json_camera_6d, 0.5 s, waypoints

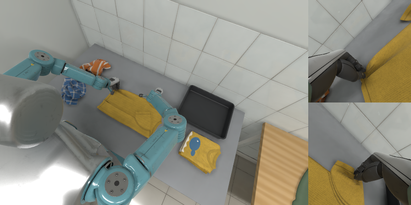R 21 -33 1025, -5 44 90, 46 -79 42, 0, tips 14 42 125, 22 51 126, 5 43 123. L -279 -107 1053, -5 44 89, -45 79 -42, 0, tips 14 -38 125, 22 -50 126, 3 -49 125. Base. Camera 1692, 7 -47 -88
{"right": {"position": [0.021, -0.033, 1.025], "rotation": [-0.889, -0.430, 0.159, 0.455, -0.787, 0.417], "gripper": 0.000, "thumb": [0.014, 0.042, 0.125], "index": [0.022, 0.051, 0.126], "middle": [0.005, 0.043, 0.123]}, "left": {"position": [-0.279, -0.107, 1.053], "rotation": [0.889, 0.428, -0.160, -0.454, 0.788, -0.417], "gripper": 0.000, "thumb": [0.014, -0.038, 0.125], "index": [0.022, -0.050, 0.126], "middle": [0.003, -0.049, 0.125]}, "base": [0.000, 0.000, 0.000]}

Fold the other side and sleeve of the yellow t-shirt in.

{"right": {"position": [0.008, -0.026, 0.980], "rotation": [-0.889, -0.431, 0.158, 0.458, -0.822, 0.338], "gripper": 0.000, "thumb": [0.021, 0.081, 0.103], "index": [0.018, 0.023, 0.111], "middle": [0.005, 0.035, 0.117]}, "left": {"position": [-0.285, -0.104, 1.042], "rotation": [0.889, 0.432, -0.153, -0.458, 0.823, -0.336], "gripper": 0.000, "thumb": [0.020, -0.078, 0.103], "index": [0.018, -0.023, 0.111], "middle": [0.005, -0.037, 0.118]}, "base": [0.000, 0.000, 0.000]}
